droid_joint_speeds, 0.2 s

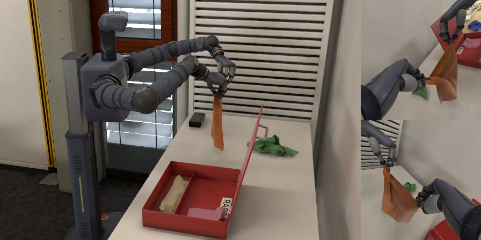R joints 106 52 -85 114 77 -59 58, 547 -107 1154, 12 31 -94, 94 26 20, 0, tips 15 44 123, 22 55 125, 4 53 124, -13 49 122, -27 52 110. L joints 99 44 -80 93 102 -56 9, 587 87 1149, 2 -27 -96, -70 68 -20, 0, tips 15 -42 125, 22 -52 126, 4 -51 126, -12 -47 122, -28 -49 110. Torso joints 682. Base. Camera 482 -1881 1747, -5 92 -38, 100 6 0

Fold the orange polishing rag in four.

[0.03, -0.03, -0.01, 0.03, -0.11, -0.09, 0.20, 1.00, 0.000, 0.000, 0.000, 0.000, 0.000, 0.000, 0.000, 0.000, 0.000, 0.000, 0.000, 0.000, 0.000, 0.000, 0.000, -0.05, 0.06, -0.01, 0.09, -0.07, 0.13, 0.14, 1.00, 0.000, 0.000, 0.000, 0.000, 0.000, 0.000, 0.000, 0.000, 0.000, 0.000, 0.000, 0.000, 0.000, 0.000, 0.000, 0.000, 0.000, 0.000, 0.00]
